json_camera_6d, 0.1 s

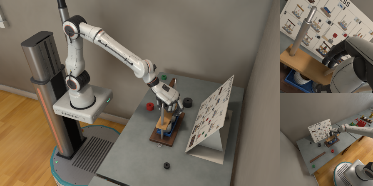R 158 95 1343, 4 78 63, 92 22 -33, 60, tips 21 26 176, 33 107 178, 9 108 178, -14 58 87, -31 57 78. Base. Camera 1055, -4 -78 -62
{"arm": {"position": [0.158, 0.095, 1.343], "rotation": [0.389, -0.589, 0.708, 0.920, 0.215, -0.327], "gripper": 0.060, "thumb": [0.021, 0.026, 0.176], "index": [0.033, 0.107, 0.178], "middle": [0.009, 0.108, 0.178], "ring": [-0.014, 0.058, 0.087], "little": [-0.031, 0.057, 0.078]}, "base": [0.000, 0.000, 0.000]}

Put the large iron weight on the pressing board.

{"arm": {"position": [0.158, 0.095, 1.343], "rotation": [0.389, -0.589, 0.708, 0.920, 0.215, -0.327], "gripper": 0.062, "thumb": [0.021, 0.024, 0.176], "index": [0.033, 0.109, 0.178], "middle": [0.009, 0.109, 0.178], "ring": [-0.014, 0.057, 0.090], "little": [-0.030, 0.056, 0.083]}, "base": [0.000, 0.000, 0.000]}
